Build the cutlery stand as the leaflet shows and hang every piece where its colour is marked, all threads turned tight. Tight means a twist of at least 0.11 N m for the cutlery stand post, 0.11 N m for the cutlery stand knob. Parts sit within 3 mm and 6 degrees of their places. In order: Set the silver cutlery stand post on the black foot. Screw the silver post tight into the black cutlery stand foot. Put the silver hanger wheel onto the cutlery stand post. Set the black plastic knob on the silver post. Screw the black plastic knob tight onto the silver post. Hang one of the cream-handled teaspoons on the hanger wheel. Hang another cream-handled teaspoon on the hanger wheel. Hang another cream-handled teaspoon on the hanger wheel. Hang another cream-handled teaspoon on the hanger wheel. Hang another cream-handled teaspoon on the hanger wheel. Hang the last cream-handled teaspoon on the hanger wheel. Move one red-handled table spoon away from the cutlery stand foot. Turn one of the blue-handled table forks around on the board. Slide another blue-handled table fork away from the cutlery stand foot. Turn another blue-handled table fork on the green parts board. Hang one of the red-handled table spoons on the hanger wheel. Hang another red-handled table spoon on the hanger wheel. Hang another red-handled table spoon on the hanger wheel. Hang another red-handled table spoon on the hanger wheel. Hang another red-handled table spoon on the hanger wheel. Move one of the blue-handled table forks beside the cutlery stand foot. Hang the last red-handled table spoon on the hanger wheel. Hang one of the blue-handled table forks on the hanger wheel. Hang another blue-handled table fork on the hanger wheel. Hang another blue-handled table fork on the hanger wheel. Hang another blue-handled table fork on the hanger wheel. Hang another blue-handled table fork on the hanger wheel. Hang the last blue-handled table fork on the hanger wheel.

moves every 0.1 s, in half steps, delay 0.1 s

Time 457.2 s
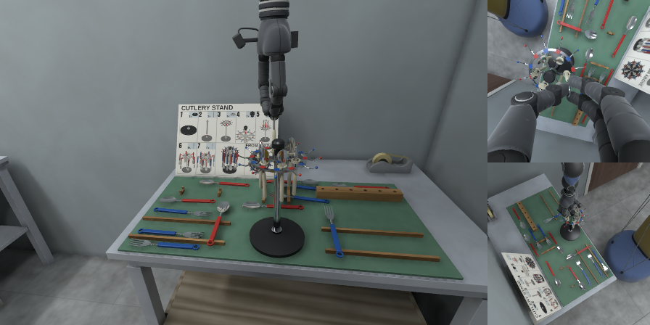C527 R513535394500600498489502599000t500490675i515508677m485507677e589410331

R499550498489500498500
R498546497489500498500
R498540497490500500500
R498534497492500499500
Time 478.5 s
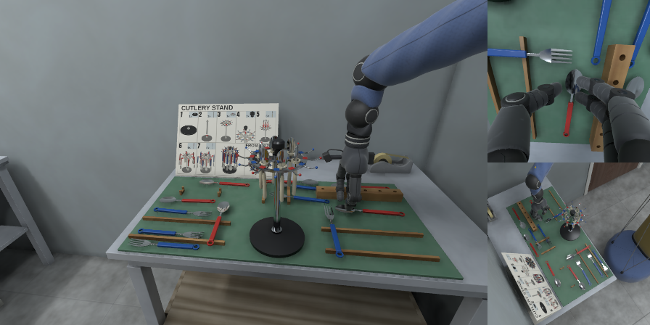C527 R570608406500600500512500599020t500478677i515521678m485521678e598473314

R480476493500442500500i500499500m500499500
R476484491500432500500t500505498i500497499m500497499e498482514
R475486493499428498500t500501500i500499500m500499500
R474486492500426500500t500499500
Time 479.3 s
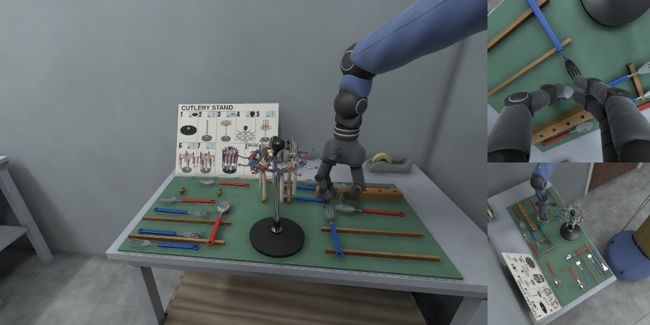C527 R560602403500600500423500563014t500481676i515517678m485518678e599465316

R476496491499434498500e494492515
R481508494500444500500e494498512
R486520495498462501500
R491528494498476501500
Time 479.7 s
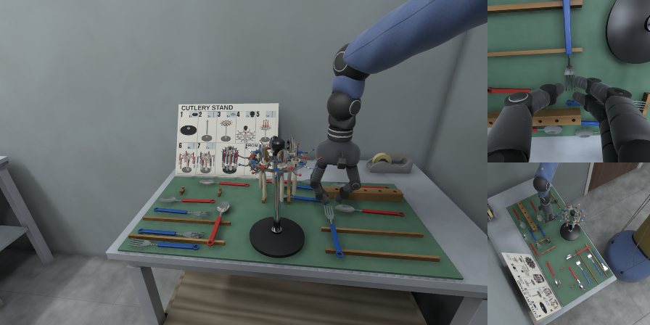C527 R556603402500600500402500522014t500481676i515517678m485518678e599463318

R495526496
R498520497502498499500
R499508498502500499500
hold
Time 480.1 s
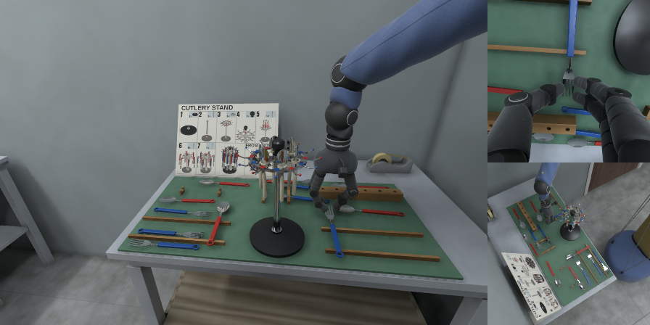C527 R556609402500600500401500514014t500481676i515517678m485518678e597465320

hold
R496496498
hold
hold
R497498500
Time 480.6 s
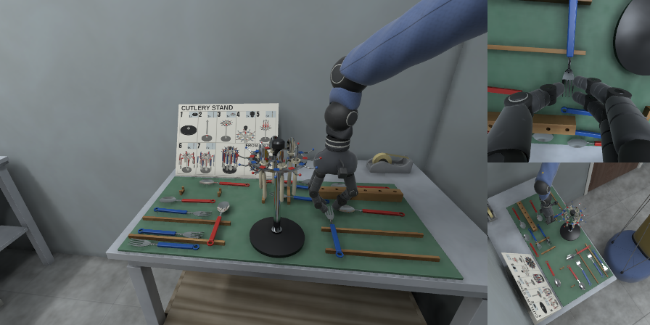C527 R555609402500600500401500514014t500481676i515517678m485518678e597465320

R497502502
R495506504
R494506502
R497506500
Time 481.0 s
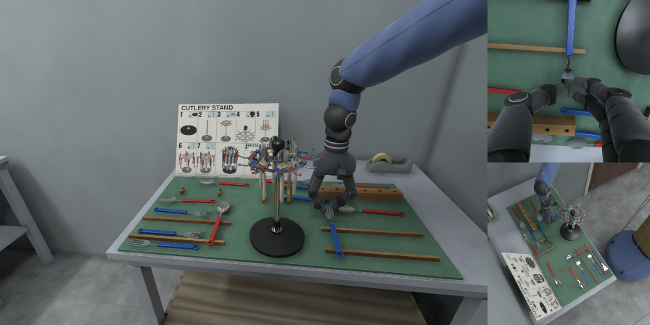C527 R555610403500600500401500514014t500481676i515517678m485518678e597466321

R499508498
R498508497
R496508498
R497508500
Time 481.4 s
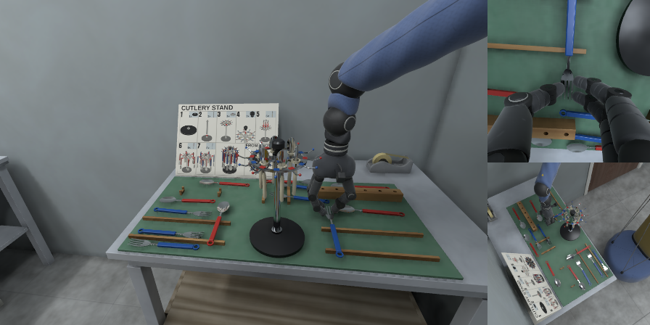C527 R555613403500600500401500514014t500481676i515517678m485518678e596467321

R499508498
R499506498
hold
hold
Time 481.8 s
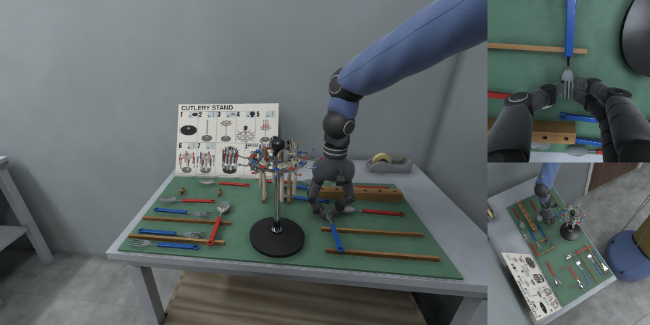C527 R555615403500600500401500514014t500481676i515517678m485518678e595469321

hold
hold
R499498498t500501500i500499500m500498500
Rt500505500i500495500m500495500
Rm500495500
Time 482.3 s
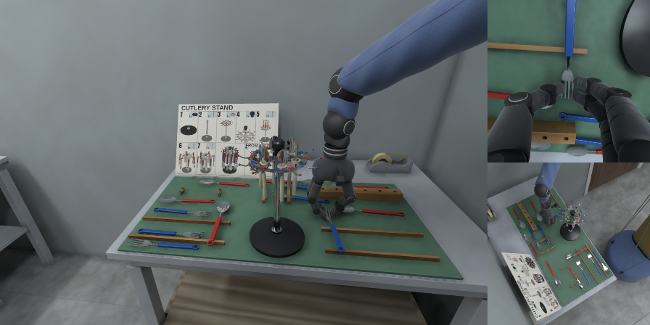C527 R555615403500600500401500514013t500481676i515517678m485518678e595469321

Rt500505500i500495500m500495500
Rt500505500i500495500m500495500
R496498498t500505500i500495500m500495500
Rt500505500i500501500m500495500
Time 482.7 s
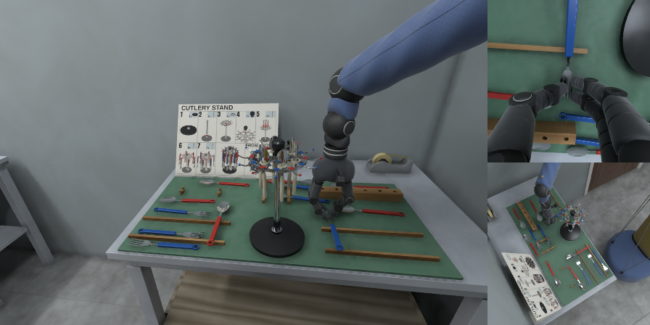C527 R555615403500600500401500514002t500487677i515512678m485512678e595469321

R499500498t500503498i500497498m500498498
Rt500506496i500494497m500496497
Rt500508495i500490496m500495497
hold
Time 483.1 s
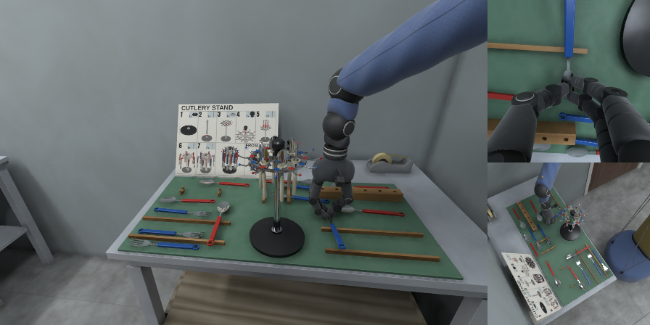C527 R555615403500600500401500515000t500490676i515513678m485507677e595469322

hold
hold
hold
R498494497
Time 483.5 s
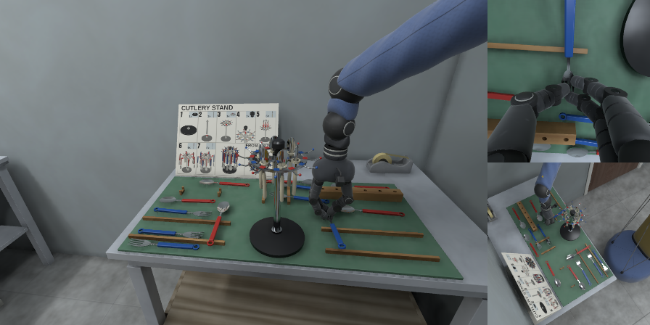C527 R555615403500600500401500514000t500490675i515513678m485504676e595469322

R498486497
R497470500
R497458500
R497460500
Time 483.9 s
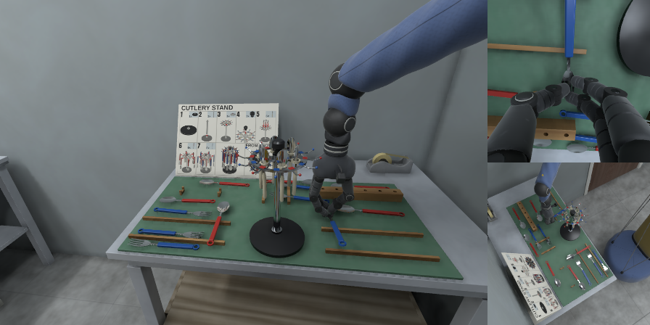C527 R555612403500600500401500515000t500490675i515513679m485504676e596468321

R499470498
R499482498
hold
hold
